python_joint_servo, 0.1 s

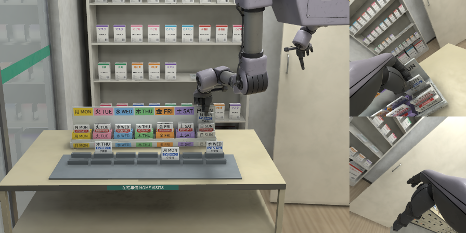R joints 65 13 7 124 25 -123, 768 -443 308, 25 -39 -89, 82 -40 41, 96, tips 15 -12 123, 26 105 124, 5 106 125, -16 106 122, -40 102 103. L joints 3 -7 85 7 -45 -20, 514 185 149, 12 -4 -99, -96 25 -13, 0, tips 15 -39 125, 21 -54 126, 5 -54 125, -12 -43 55, -28 -40 51. Torso joints 805. Base. Camera -1211 823 700, 92 -26 -30, -27 -96 0
right.servo_j([1.137, 0.227, 0.121, 2.164, 0.439, -2.144])
right.gripper.move(0.096)
right.move_thumb(0.015, -0.012, 0.123)
right.move_index(0.026, 0.105, 0.124)
right.move_middle(0.005, 0.106, 0.125)
right.move_ring(-0.016, 0.106, 0.122)
right.move_little(-0.040, 0.102, 0.103)
left.servo_j([0.051, -0.125, 1.475, 0.123, -0.785, -0.343])
left.gripper.move(0.000)
left.move_thumb(0.015, -0.039, 0.125)
left.move_index(0.021, -0.054, 0.126)
left.move_middle(0.005, -0.054, 0.125)
left.move_ring(-0.012, -0.043, 0.055)
left.move_little(-0.028, -0.040, 0.051)
torso.move(0.805)
base.move(0.000, 0.000, 0.000)

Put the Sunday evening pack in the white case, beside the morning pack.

right.servo_j([1.139, 0.227, 0.117, 2.160, 0.438, -2.141])
left.servo_j([0.077, -0.099, 1.438, 0.187, -0.812, -0.320])
left.move_thumb(0.017, -0.053, 0.119)
left.move_index(0.020, -0.045, 0.123)
left.move_middle(0.005, -0.048, 0.122)
left.move_ring(-0.012, -0.044, 0.055)
left.move_little(-0.027, -0.039, 0.051)
